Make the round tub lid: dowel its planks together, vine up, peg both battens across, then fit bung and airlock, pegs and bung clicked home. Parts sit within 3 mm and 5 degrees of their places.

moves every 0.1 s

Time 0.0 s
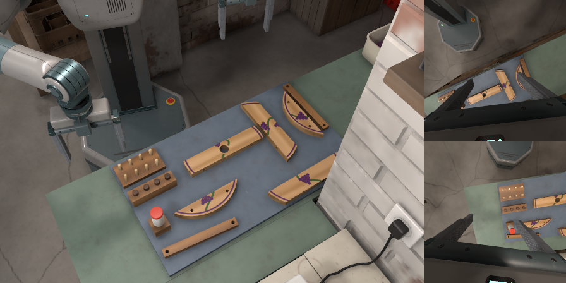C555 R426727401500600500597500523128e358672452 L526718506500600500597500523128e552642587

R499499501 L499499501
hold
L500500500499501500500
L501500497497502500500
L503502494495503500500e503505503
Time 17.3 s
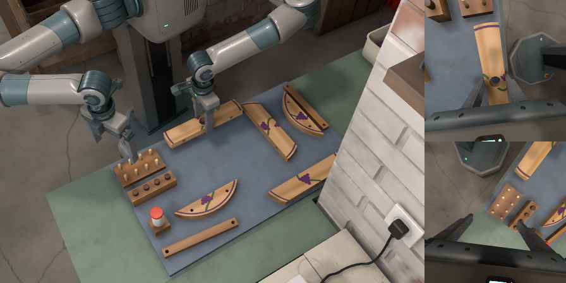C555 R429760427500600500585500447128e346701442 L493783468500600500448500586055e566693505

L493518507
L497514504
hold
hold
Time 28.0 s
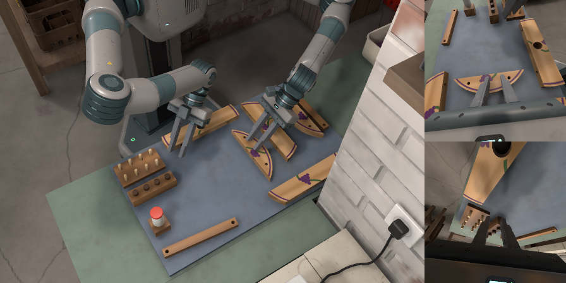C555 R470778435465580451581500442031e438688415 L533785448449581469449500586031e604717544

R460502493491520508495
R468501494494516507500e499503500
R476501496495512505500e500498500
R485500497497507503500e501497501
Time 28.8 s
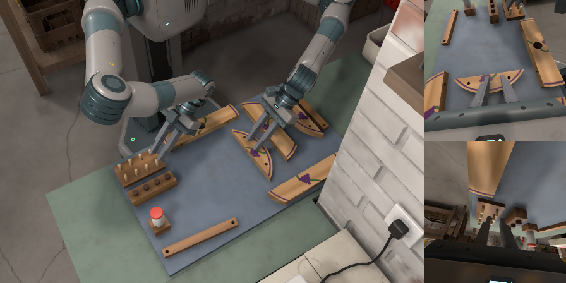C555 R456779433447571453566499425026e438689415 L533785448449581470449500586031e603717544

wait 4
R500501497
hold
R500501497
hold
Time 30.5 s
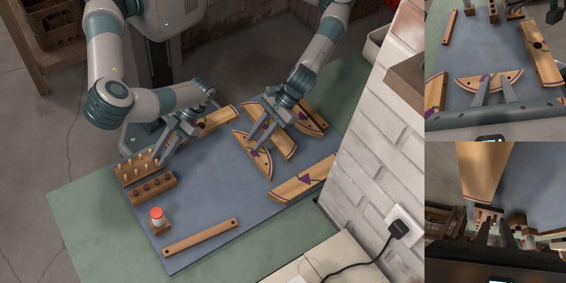C555 R456785432447571453566500425026e439694414 L533785448449581470449500586031e603717544

hold
hold
R500500499500500500500
hold
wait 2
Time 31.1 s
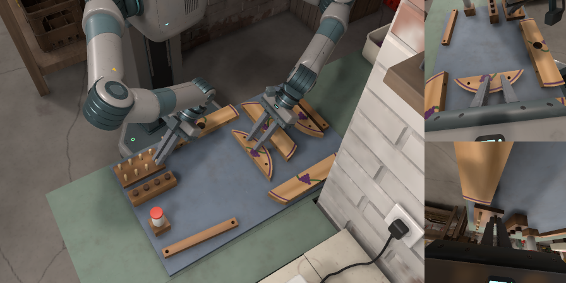C555 R456785432446571454565500424009e439694414 L533785448449581470449500586031e603717544

hold
R500498499
R500487499
R500473499
R503461499501500498500
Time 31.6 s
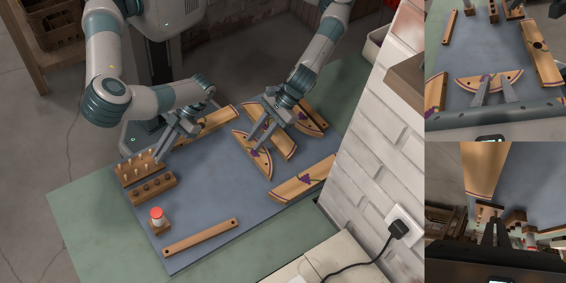C555 R456780432447571454565500424009e438691414 L533785448449581470449500586031e603717544

R507456500503500496500
R517466501508502491500
R529481503514503485500e468480500
R542498505520504477500e462493499
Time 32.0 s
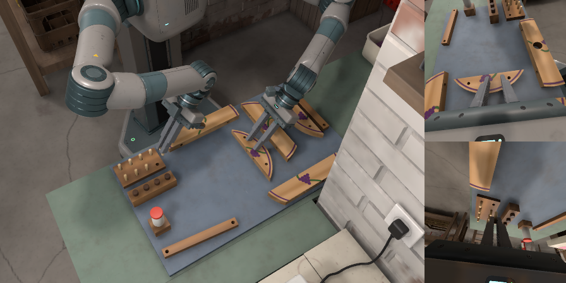C555 R463769433455581463564500423009e430682415 L533785448449581470449500586031e603717544

R553508507524504471500
R558514507525504468500
R561516507526504466500
R562517507525504465500
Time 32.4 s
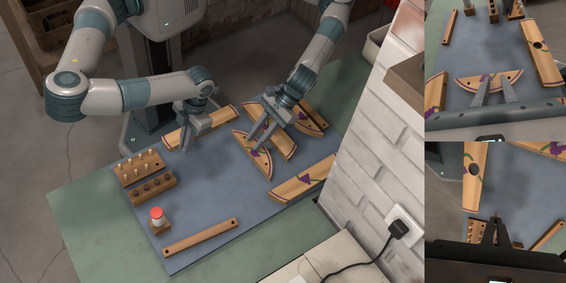C555 R482774436485598490560501420009e417685414 L533785448449581470449500586031e603717544

R562516507525505464500
R561516507524505464500e462537501
R560516507524505464500e466539502
R557515506522504466500
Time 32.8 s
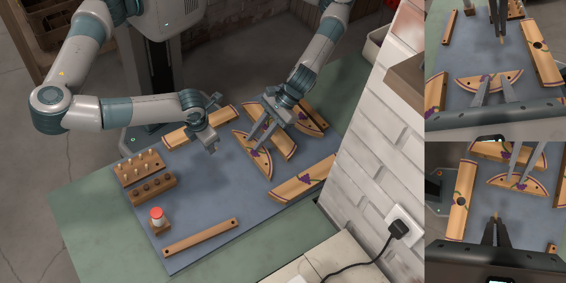C555 R502779439524596517556501417009e404697414 L533785448450581470449500586031e603717544

R553514505520504468500
R546515504517504471500
R540516504515504475500
R531519503512504480500
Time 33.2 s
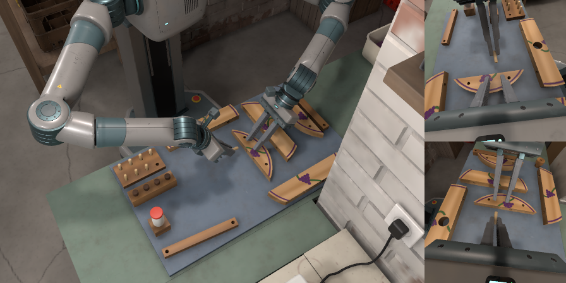C555 R517783441552579533553500415009e399710415 L533785448450581470449500586031e603716544

R523521502509503486500
R513520501505502491500
R507516501
R503510501
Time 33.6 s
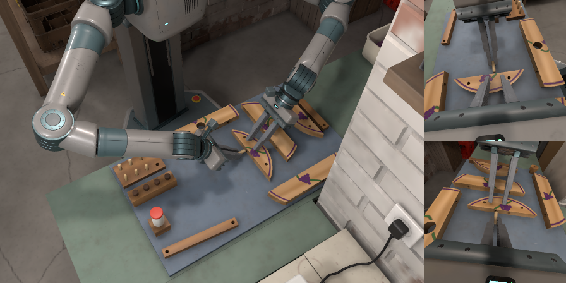C555 R521789441561571536551500414009e399718416 L533785448450581470449500586031e603716544

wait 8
R500501500
hold
hold
R500501500
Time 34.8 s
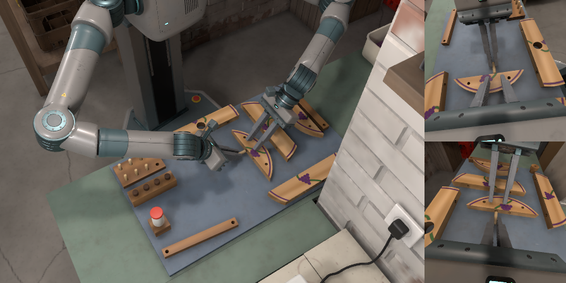C555 R521790441561571536551500414009e399719416 L533785448450581470449500586031e603716544

R501501501
R502501502
R504501502
R506500504
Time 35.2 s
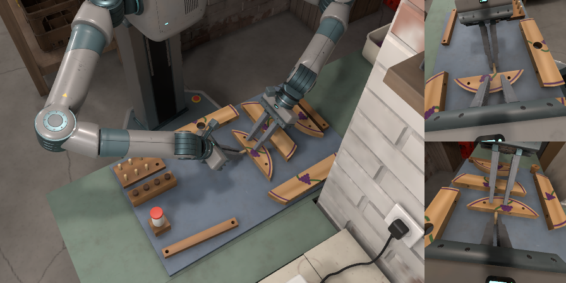C555 R522790442561571536551500414009e400719416 L533785448450581470449500586031e603716544

R508500505501500499500
R510500507501500498500
R514499511
R516499512501499498500e514501497
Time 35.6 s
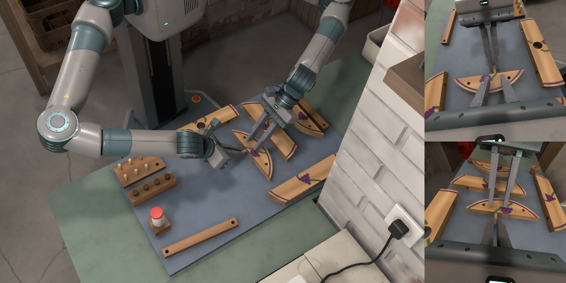C555 R524790443561571535551499414009e401720415 L533785448450581470449500586031e603716544

R516499513502499498500
R517499513 L493524503
R517499513
hold
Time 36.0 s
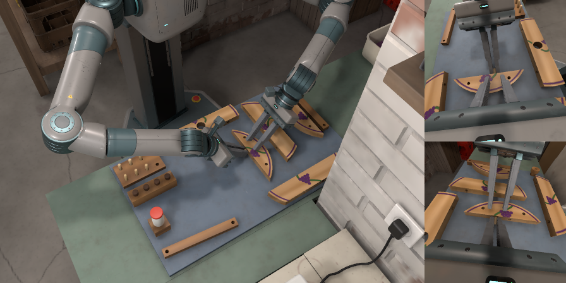C555 R527790445561571536551500414009e404719415 L533785448450581470449500586031e604716544

hold
hold
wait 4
R505500504501499499500
R501500500500500500500
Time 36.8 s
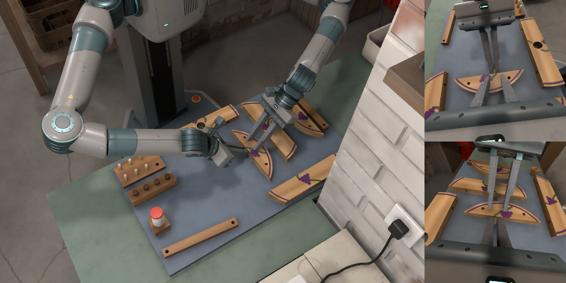C555 R527790445561571536551500414009e405719415 L533785448450581470449500586031e604716544

R500501500
R500501500500500500512 L494522503
L497512503502500500500
L500500501500500500500
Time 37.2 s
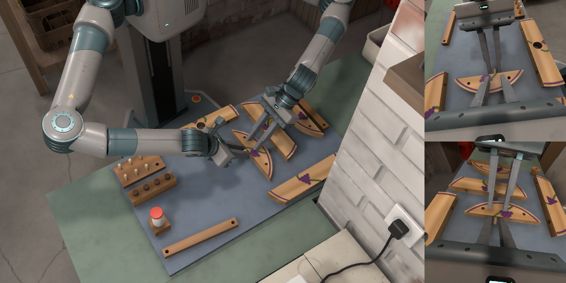C555 R527790445561571536551500414021e404719415 L533785448449581470449500586031e604717544

L501490499
R500500501 L503481495
L508479488
R499498501 L512487483
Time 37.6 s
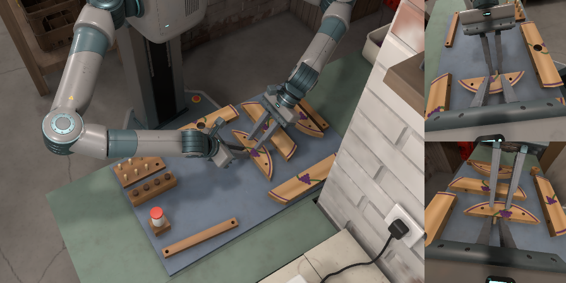C555 R527790444561571536551500414021e404719415 L534781446449581470449500586031e604715543

R498487501499500501500 L514500481
R496475501499500502500 L512510482
R487468501496501507500 L509514488
R475470501492502513500 L504515495
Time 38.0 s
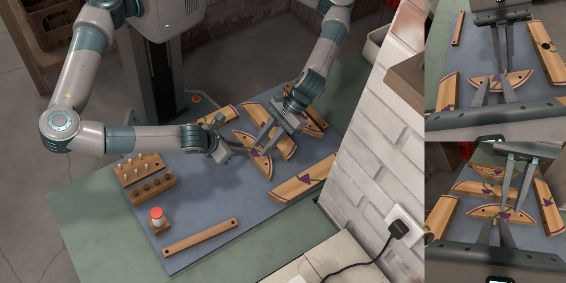C555 R525784444559573535551500414021e403715414 L538783440449581470449500586031e601717540

R458480501488502522500e501456497 L500515499
R444490500484503529500 L498516501501500499500
R435497498482504534500 L496518502502500499500
R431500496480505537503 L494524503
